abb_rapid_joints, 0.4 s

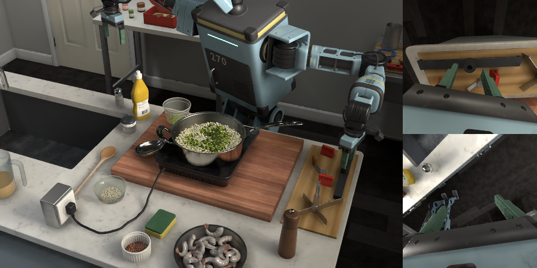R joints 27 105 4 111 110 -98 22, 339 -486 249, 0 0 -100, 0 -100 0, 110. L joints 106 121 -94 105 -91 85 -99, 180 664 77, 1 0 -100, 99 12 1, 54. Torso joints 480. Base. Camera 1527 1280 1152, -58 -59 -57, -71 70 0
T_ROB_R: MoveAbsJ [26.5,105.3,4.3,111.4,109.6,-97.9,22.0], vmax, fine, tool0;
T_ROB_R: g_MoveTo 110.0;
T_ROB_L: MoveAbsJ [106.0,120.6,-94.4,105.1,-90.8,84.9,-98.7], vmax, fine, tool0;
T_ROB_L: g_MoveTo 54.1;
Set_torso [480.1];
Set_base [0.0,0.0,0.0];

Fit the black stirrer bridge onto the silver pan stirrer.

T_ROB_R: MoveAbsJ [27.3,105.2,4.2,111.4,109.7,-98.3,22.0], vmax, fine, tool0;
T_ROB_L: MoveAbsJ [106.6,120.1,-100.0,104.5,-92.3,79.8,-98.7], vmax, fine, tool0;
Set_torso [478.6];
Set_base [-0.2,0.1,0.0];
